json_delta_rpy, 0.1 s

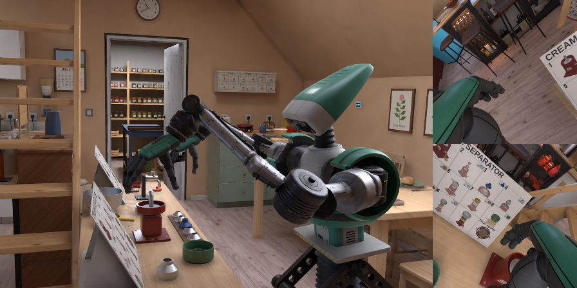R 428 -345 306, 1 0 -100, 100 0 1, 66, tips 15 6 125, 24 86 126, 6 89 125, -10 40 66, -22 39 59. L 604 135 362, 0 0 -100, -100 0 0, 96, tips 15 12 123, 21 -106 124, 4 -106 125, -13 -107 122, -28 -104 102. Base. Camera 731 1149 598, -27 -95 -12, -96 27 2

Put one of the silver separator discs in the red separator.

{"right": {"position": {"x": -3.4, "y": -8.3, "z": -25.0}, "grip": 0.71, "middle": {"middle_x": 1.0, "middle_y": -1.7, "middle_z": -0.2}}}
